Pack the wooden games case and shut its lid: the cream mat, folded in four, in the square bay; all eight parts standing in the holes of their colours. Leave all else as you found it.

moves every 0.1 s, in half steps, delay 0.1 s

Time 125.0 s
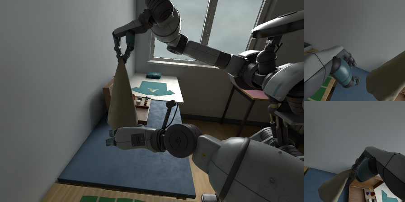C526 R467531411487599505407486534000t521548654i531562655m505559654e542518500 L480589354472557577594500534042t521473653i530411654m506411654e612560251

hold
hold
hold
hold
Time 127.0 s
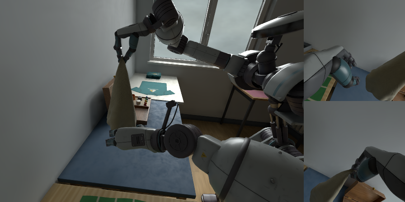C526 R467531411474595514404472509000t521548654i531562655m505559654e544518505 L480589354472557577594500534042t521473653i530411654m506411654e612560251

R503502500517470515500
R504500499517470515500
R504500499517470515500
R503502500517470515500
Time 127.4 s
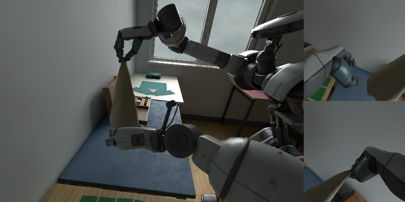C526 R468531411460590519408463484000t521548654i531562655m505559654e546517511 L480589354472557577594500534042t521473653i530411654m506411654e612560251

R503504500517470515500
R504502502518470513500e516500537
R504502502518470513500
R504500502517470515500
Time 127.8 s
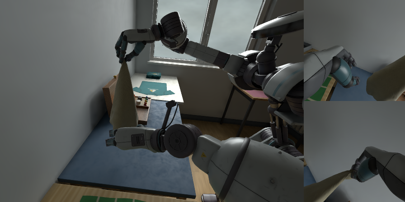C526 R468531411446581520420457457000t520548654i531561654m505559654e550518520 L480589354472557577594500534042t521473653i530411654m506411654e612560251

R503504500517468515500
R501502501517468515500
R503502503517470515500e520502539
R504504502517470515500
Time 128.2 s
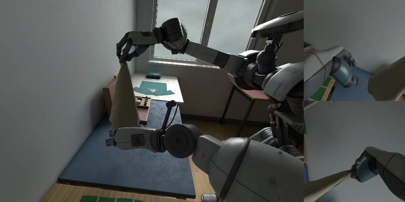C526 R468531411433573517437457436000t520548654i531561654m505560654e553520528 L480589354472557577594500534042t521473653i530411654m506411654e612560251

R504502502517470515500
R503504503518470513500
R501502504518470513500
R500502503517468515500
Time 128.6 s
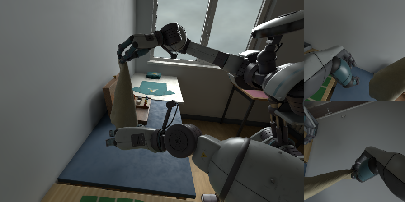C526 R468531411424564512454460421000t520548654i531560654m505560654e556520533 L480589354472557577594500534042t521473653i530411654m506411654e612560251

R500502503515468513500
R503502503515470513500
R501502504517470515500
R501504501518470513500e524474522
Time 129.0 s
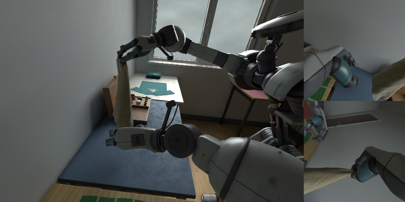C526 R468531411416554500480468407000t519548654i531560654m505560654e561520540 L480589354472557577594500534042t521473653i530411654m506411654e612560251

R500504503518470513500 Le497494500
R503502503518468513500
R501502504518468513500
R500506506518470513500
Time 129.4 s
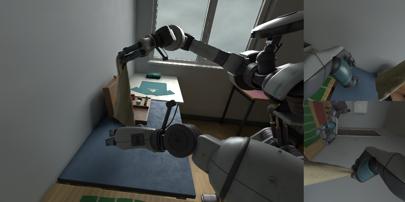C526 R468532411412546487504480402000t519548654i531560654m505560654e566512543 L480589354472557577594500534042t521473653i530411654m506411654e612559251

R500504503518470513500
R501502501515474510500e530412485
R500498503511482509500
R498502504510486504500e510470493
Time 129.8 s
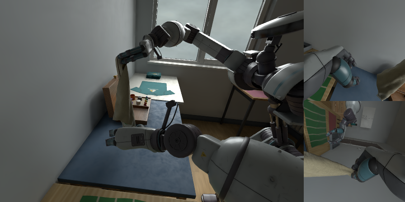C526 R468531411412541477521490403000t519548653i531560654m505560654e571500543 L480589354472557577594500534042t521473653i530411654m506411654e612559251

R499502501510486504500e496512504
R500502500510484507500i498490496e480560514
R499504501510484507500
hold
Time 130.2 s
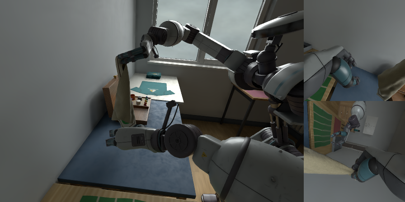C526 R468532412413538470532499405000t518548654i530559654m505560654e569505544 L480589354472557577594500534042t521473653i530411654m506411654e612559251

R500498500501496501500
hold
hold
hold
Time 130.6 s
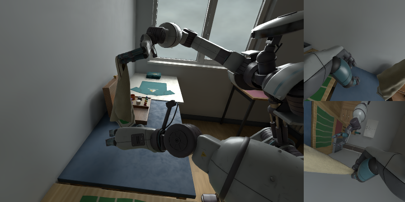C526 R468531411413538469534500406000t518548653i529560654m505560654e569508545 L480589354472557577594500534042t521473653i530411654m506411654e612559251

hold
hold
hold
hold
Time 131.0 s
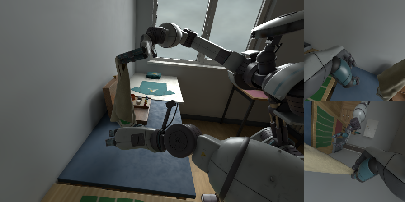C526 R468532412413538469534500406000t518548653i529560654m505560654e568508545 L480589354472557577594500534042t521473653i530411654m506411654e612559251

hold
hold
hold
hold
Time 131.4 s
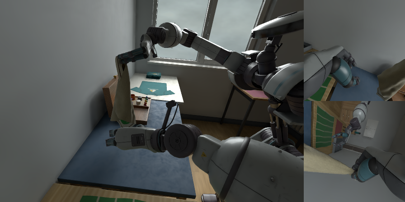C526 R468532411413538469534500406000t518548653i529560654m505560654e568508545 L480589354472557577594500534042t521473653i530411654m506411654e612559251

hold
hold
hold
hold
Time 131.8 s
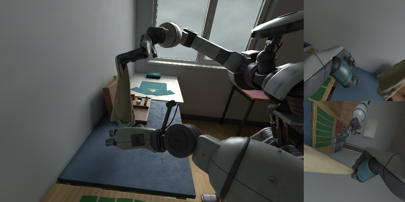C526 R468532411413538469534500406000t518548653i529560654m505560654e568508545 L480589354472557577594500534042t521473653i530411654m506411654e612559251

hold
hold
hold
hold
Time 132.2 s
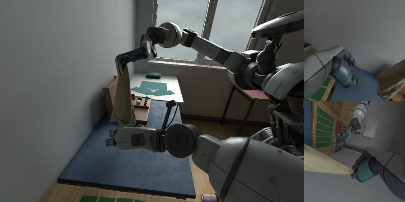C526 R468532411413538469534500406000t518548653i529560654m505560654e568508545 L480589354472557577594500534042t521473653i530411654m506411654e612559251

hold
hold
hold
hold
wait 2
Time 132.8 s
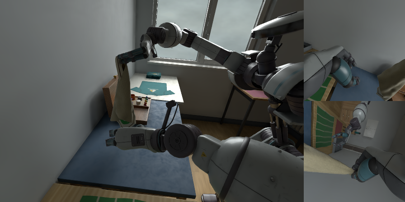C526 R468532412413538469534500406000t518548653i529560654m505560654e568508545 L480589354472557577594500534042t521473653i530411654m506411654e612559251

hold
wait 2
R499500501500490500500 L493504510499510499500
R500500503500482500500 L484506521500520497500
R494504508500474500500e473604506 L474510533502528496500
